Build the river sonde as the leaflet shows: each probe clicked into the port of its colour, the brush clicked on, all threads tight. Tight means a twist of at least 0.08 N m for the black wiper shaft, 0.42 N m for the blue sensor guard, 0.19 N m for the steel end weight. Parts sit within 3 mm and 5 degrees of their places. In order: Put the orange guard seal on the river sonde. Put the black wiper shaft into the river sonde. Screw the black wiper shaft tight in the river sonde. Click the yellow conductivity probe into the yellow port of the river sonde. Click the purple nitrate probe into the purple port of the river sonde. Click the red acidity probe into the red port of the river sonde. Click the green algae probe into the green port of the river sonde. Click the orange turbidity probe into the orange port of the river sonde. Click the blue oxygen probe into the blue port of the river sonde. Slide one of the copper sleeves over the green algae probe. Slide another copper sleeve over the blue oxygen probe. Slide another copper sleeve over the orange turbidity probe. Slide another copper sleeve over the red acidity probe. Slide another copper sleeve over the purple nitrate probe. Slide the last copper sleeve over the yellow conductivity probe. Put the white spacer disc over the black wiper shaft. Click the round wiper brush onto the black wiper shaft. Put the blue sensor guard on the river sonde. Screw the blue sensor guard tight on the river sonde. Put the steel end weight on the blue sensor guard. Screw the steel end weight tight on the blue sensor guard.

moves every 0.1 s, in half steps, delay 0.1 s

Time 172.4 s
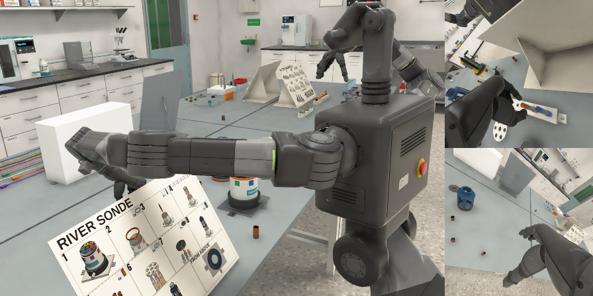C520 R608562601500600500430500572096t515488623i521606624m504606625r487607622l472604602e679567565 L440627471500600500401500485012t515472624i516435626m506456574r490460566l479461559e468567419

L500508500502498501500
hold
L501498498500500500500
hold
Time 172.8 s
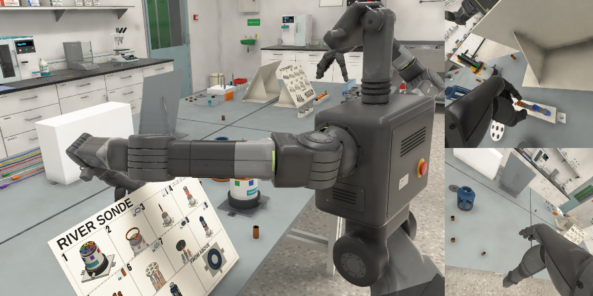C520 R608562601500600500430500572096t515488623i521606624m504606625r487607622l472604602e679567565 L440630471500600500401500484012t515472624i516435626m506456574r490460566l479461559e468568419

hold
hold
hold
L502498501
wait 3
L502498501t500498500i500504500
L504498502t500495500i500506500
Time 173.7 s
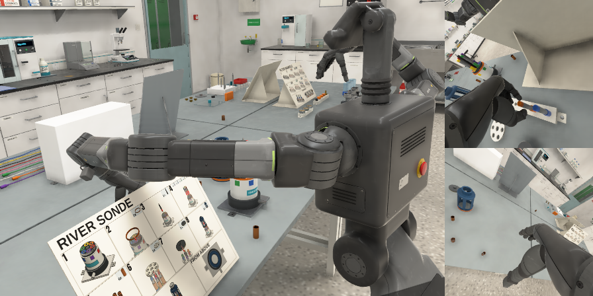C520 R608562601500600500430500572096t515488623i521606624m504606625r487607622l472604602e679567565 L440630471500600500401500484012t515472624i516435626m506456574r490460566l479461559e468568419

L504498502i500506500
Lt500496500i500507500
Lt500496500i501506500
Lt500496500i501507499
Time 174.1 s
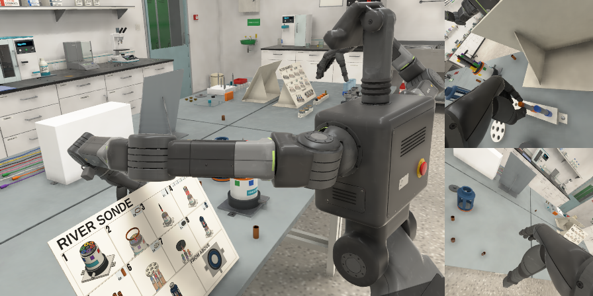C520 R608562601500600500430500572096t515488623i521606624m504606625r487607622l472604602e679567565 L440630471500600500401500484004t515467624i516441626m506456574r490460566l479461559e468568419

Lt500498499i501505498
Lt500493498i501508497m500500497r500500498l500500498
Lt501492497r500500497l501500497
L501496498t501491498i501508498m500500497
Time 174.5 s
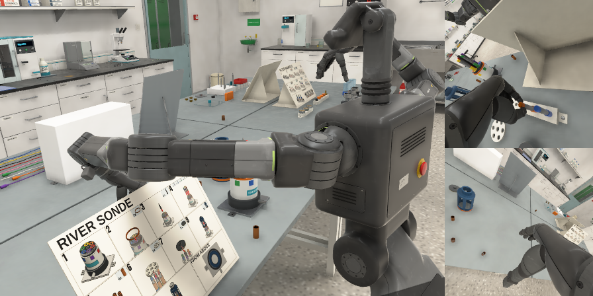C520 R608562601500600500430500572096t515488623i521606624m504606625r487607622l472604602e679567565 L440630471500600500401500484002t515468625i516444626m506456574r490460565l479461559e468568419

L501484498m500500497r500500497l501499497
L501470498m500500497r500500497
L501462498e501482498
L500464500m500500497r500500497l500500498e503482499
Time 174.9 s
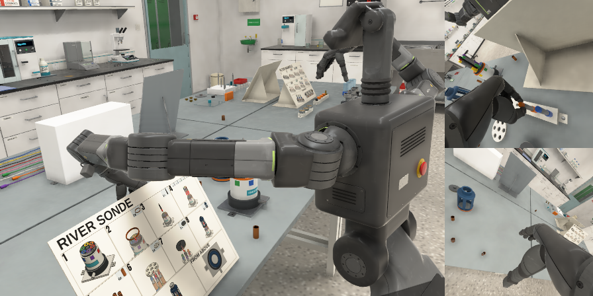C520 R607562601500600500430500572096t515488623i521606624m504606625r487607622l472604602e679567565 L440627471500600500401500484002t515467625i516444626m506456569r490460561l479460555e468567419

L502476501e502486501
hold
Lm500499498r500499499l500499499
L501498498
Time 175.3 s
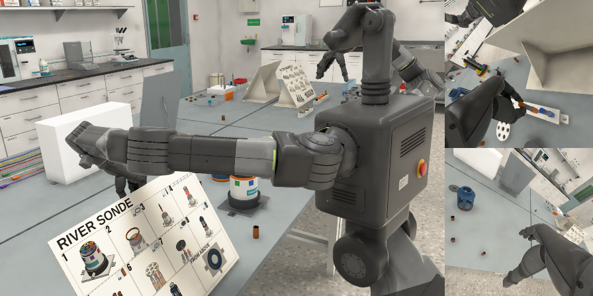C520 R608562601500600500430500572096t515488623i521606624m504606625r487607622l472604602e679567566 L440623472500600500401500484002t515467625i516444626m507456567r490460559l479460553e468564419

hold
Lm500500499r499499499
hold
L508494508500498500500
L518490519
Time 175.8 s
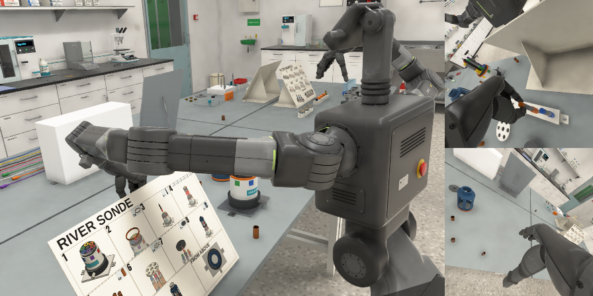C520 R608562601500600500430500572096t515488623i521606624m504606625r487607622l472604602e679567566 L440623471500600500401500484002t515467625i516444626m507455565r490459558l479459552e468564419

L535480536500496500500
L547474553500494500500
L558468568502492501500e502482512
L564464575502490501500e502476520
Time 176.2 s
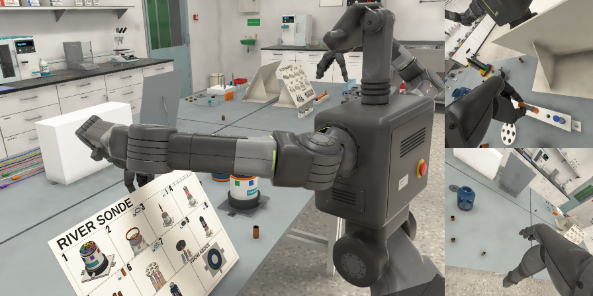C520 R607562601500600500430500572096t515488623i521606624m504606625r487607622l472604602e679567566 L448619480500600500402500481002t515467625i516444626m507455565r490458558l478459552e468562420

L567462576500490500500e504476526
L569460579500490500500e505476535
L569466577500490500500e505478539
L567464576503490499500e507476540
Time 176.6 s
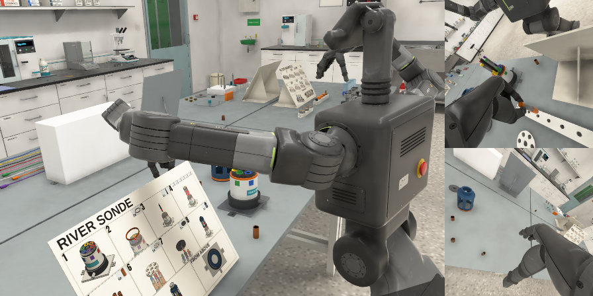C520 R608562601500600500430500572096t515488623i521606624m504606625r487607622l472604602e679567566 L460612495500600499403499475002t515467625i516444626m507455565r490458558l478459552e469558425

L569462577503490499500
L567462576503490499500
L567462576500492500500
L567464576500490500500
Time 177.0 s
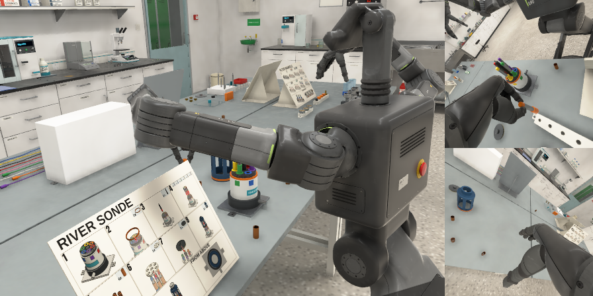C520 R608562601500600500430500572096t515488623i521606624m504606625r487607622l472604602e679567566 L475605511500600500405500468002t515467625i516444626m507455565r490458558l478459552e471553434

L567464578502490501500
L566462576503490499500e516498559
L566462576503490499500e518504564
L568464575500490500500e527492564
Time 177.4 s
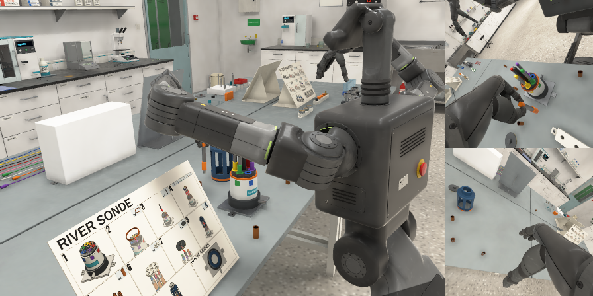C520 R608562601500600500430500572096t515488623i521606624m504606625r487607622l472604602e679567566 L488598528500600500408500462002t515467625i516444626m507455565r490458558l478459552e474551446

L570468565500490500500e530480556
L573470548502492501500e527474538
L568482520502492501500
L562490496503494499500
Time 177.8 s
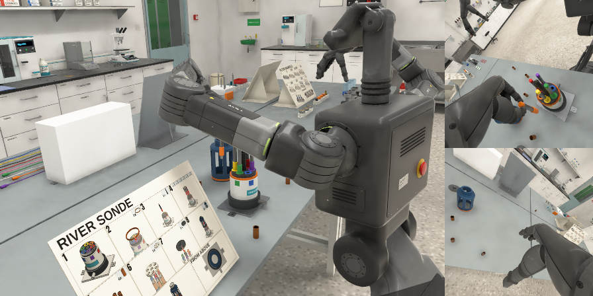C520 R608562601500600500430500572096t515488623i521606624m504606625r487607622l472604602e679567566 L503592542500600499410500456002t515467625i516444626m507455565r490458558l478459552e480548458

L552510481503494499500
L543526481t502492497r500499500
L527536488500498500500
L511534494
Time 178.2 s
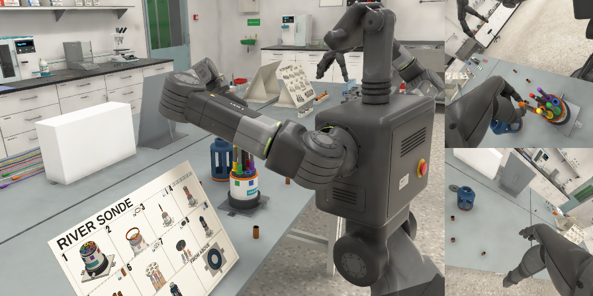C520 R608562601500600500430500572096t515488623i521606624m504606625r487607622l472604602e679567566 L514593540500600500412500452002t515467624i516444626m507455565r490458558l478459552e480547456

L502522496
hold
hold
hold
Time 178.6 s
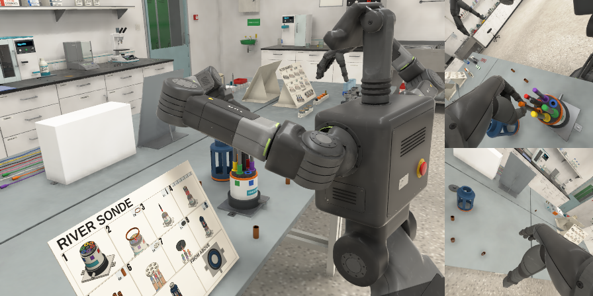C520 R608562601500600500430500572096t515488623i521606624m504606625r487607622l472604602e679567566 L516598540500600500412500452002t516466624i516444626m507455565r490458558l478459552e479549455

hold
hold
L496504498503500493500e496508498
L494508498506500485500e490520493
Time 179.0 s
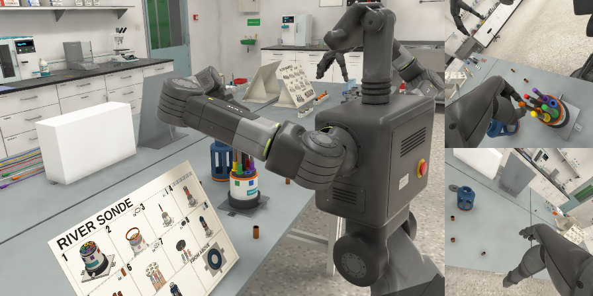C520 R608562601500600500430500572096t515488623i521606624m504606625r487607622l472604602e679567566 L516598540500600500412500452002t516466624i516444626m507455565r490458558l478459552e478549455

L493514495
L497512497502500494500
L501510498
hold
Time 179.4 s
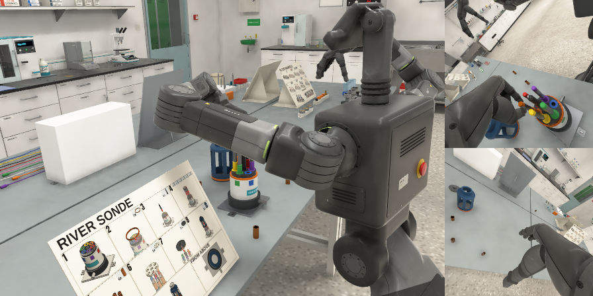C520 R607562601500600500430500572096t515488623i521606624m504606625r487607622l472604602e678567566 L515601540507600503413507452002t516466624i516444626m507455565r490458558l478459552e477552454

hold
hold
hold
L500506496t501487497i503514495
L500510496t502480493i504521491
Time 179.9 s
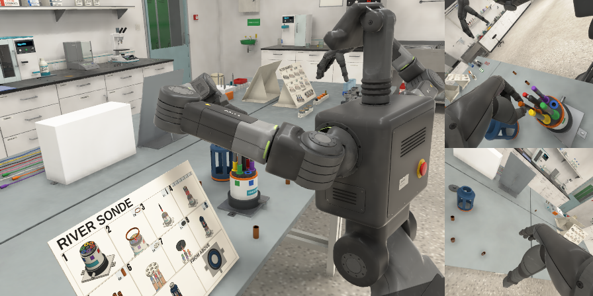C520 R608562601500600500430500572096t515488623i521606624m504606625r487607622l472604602e679567566 L515601540507600503413508452002t516466624i516444626m507455565r490458558l478459552e477553454

L500514496t502478492i504523489r500500499l500499499
L499516497t502478492i504524489m500500499
L499520497r500499498
L499522497l500500499
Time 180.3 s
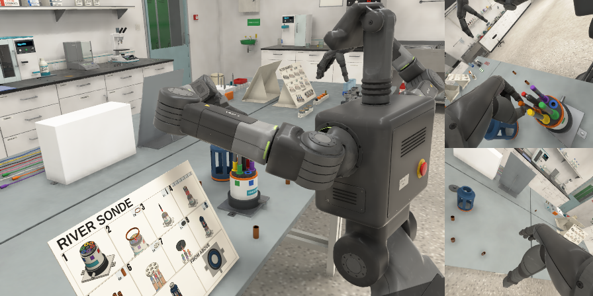C520 R608562601500600500430500572096t515488623i521606624m504606625r487607622l472604602e679567566 L515602540507600503413508452000t516465624i516445626m507455564r490458557l478458552e476554454

hold
hold
L500502496
L500494496
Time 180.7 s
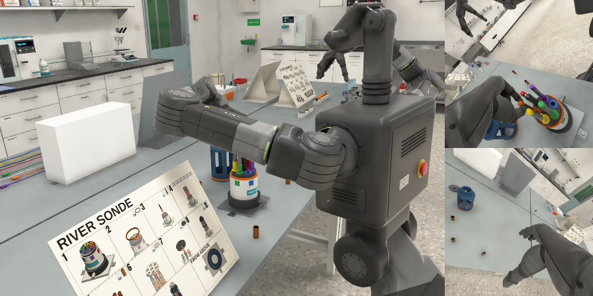C520 R608562601500600500430500572096t515488623i521606624m504606625r487607622l472604602e679567566 L516604540507600503413508452000t515465624i516445626m507455564r490457556l478458551e476554454

L499494497
L499494497t503481493i504520491m500500499
Lt502487496i503514495
Lt501488497i502512496
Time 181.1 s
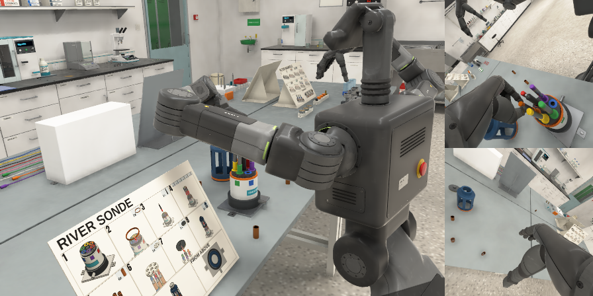C520 R608562601500600500430500572096t515488623i521606624m504606625r487607622l472604602e678567566 L515603540507600503413507452001t515466624i516445626m507455563r490457556l478458551e476554454

Lt501490497i502510496
Lt500496499i500504499
Lt500500499i499500500
Lt500501500i500499500
Lt500502500i500499500
Lt500502500i500498499
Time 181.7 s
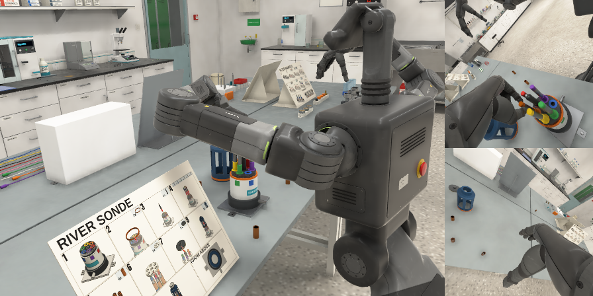C520 R608562601500600500430500572096t515488623i521606624m504606625r487607622l472604602e679567566 L515603540507600503413508452004t515468624i516442626m507455563r490457556l478458551e476554454

Lt500505500i499493499m500500502r500501501l500501501
Lt500505500i499492499m500500504r500501502
Lt500503500i499494500m500501504r500502506l501502505
Lt500499500m500501507r500501504l501501504
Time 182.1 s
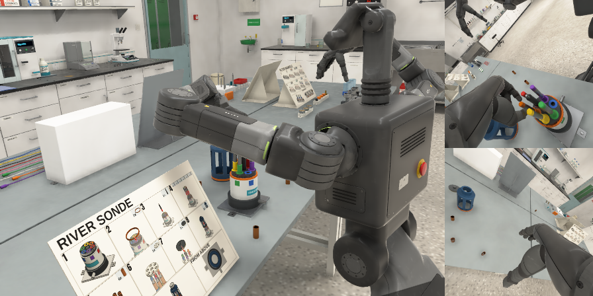C520 R608562601500600500430500572096t515488623i521606624m504606625r487607622l472604602e679567566 L515603540507600503413508452012t515472624i515436625m507455566r490458557l478459552e476554454

L499496497t500499500m500500504r500501507
L499476497m499499504l501500504e506480501
L500454496m499500502l501501504e508472501
L497438492m500500502r500500502
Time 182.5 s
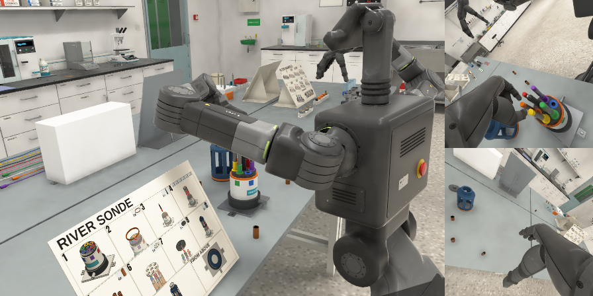C520 R608562601500600500430500572096t515488623i521606624m504606625r487607622l472604602e678567566 L515600540507600503413508452012t515472624i515434626m506456571r490459565l479461557e477553454

L490438487m500500502
L471460470500502500500m500500502
L451490451499504502500e484502461
L433516432499506502500e476514444
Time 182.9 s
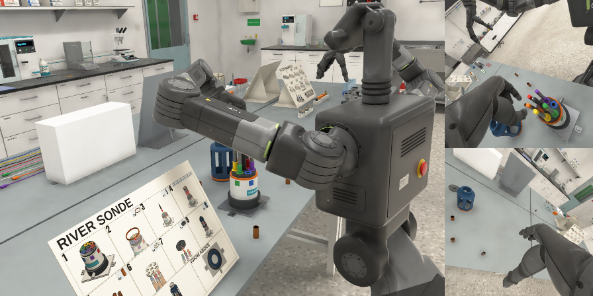C520 R608562601500600500430500572096t515488623i521606624m504606625r487607622l472604602e679567566 L512590536507600503412507453012t515472624i515434626m506456573r490460566l479461559e477549451

L424524422499508502500m500500501e475518435
L419528420499508502500e477524436
L421528421499508502500e482520434
L421530421499508502500
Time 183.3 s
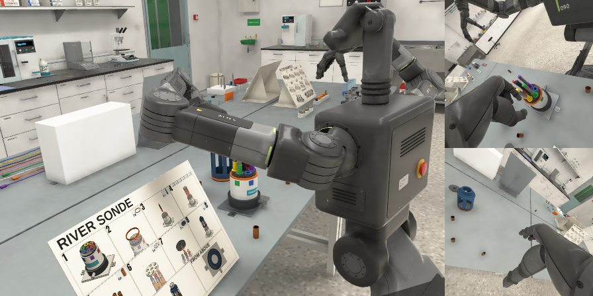C520 R608562601500600500430500572096t515488623i521606624m504606625r487607622l472604602e679567566 L496596521505600502410506457011t515472624i515434626m506456574r490460566l479461559e472552438

L421528421499508502500
L417530419498506504500e492522442
L417528419498506504500e494518447
L419526420497508501500e498518454
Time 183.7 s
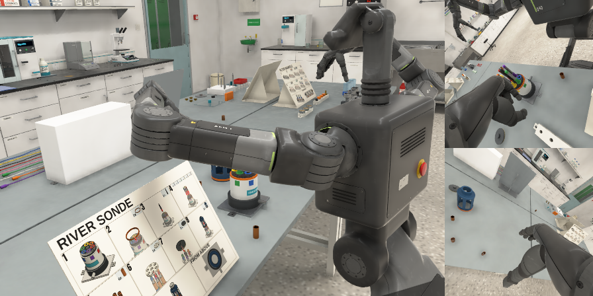C520 R608562601500600500430500572096t515488623i521606624m504606625r487607622l472604602e679567566 L479602505504600502408504462011t515472624i515434626m506456574r490460566l479461559e469557425

L420528418497508501500e498518460
L420530418498508504500e500516463
L421528421498508504500e501516468
L421528421498508504500e499518478
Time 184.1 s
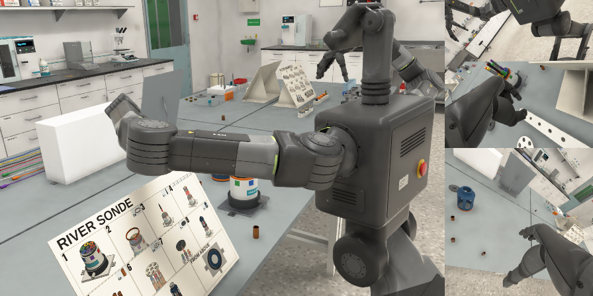C520 R608562601500600500430500572096t515488623i521606624m504606625r487607622l472604602e679567566 L462608488502600501406503467011t515472624i515434626m506456574r490460566l479461559e469561416

L421530421499508502500e498516484
L419528420499508502500e500512489
L420528423498508504500e498510499
L431532432498506504500
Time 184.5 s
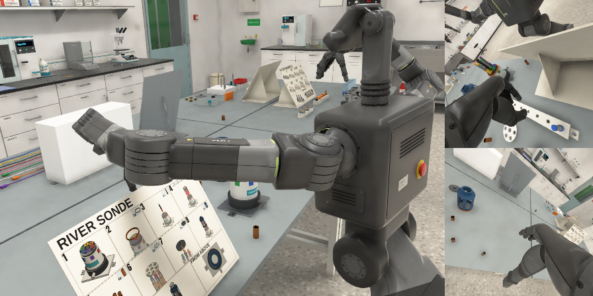C520 R607562601500600500430500572096t515488623i521606624m504606625r487607622l472604602e678567566 L445614472502600501404502473011t515472624i515434626m506456574r490460566l479461559e469564411

L444542443498506504500
L465548465
L484550487
L497546497
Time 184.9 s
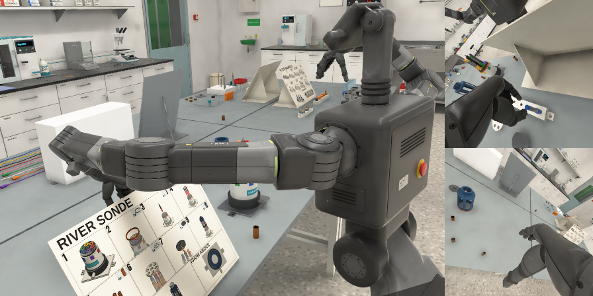C520 R607562601500600500430500572096t515488623i521606624m504606625r487607622l472604602e679567566 L435623462500600501403500476011t515472624i515434626m506456574r490460566l479461559e468568412

L500538500
L502522501500500500500
hold
hold
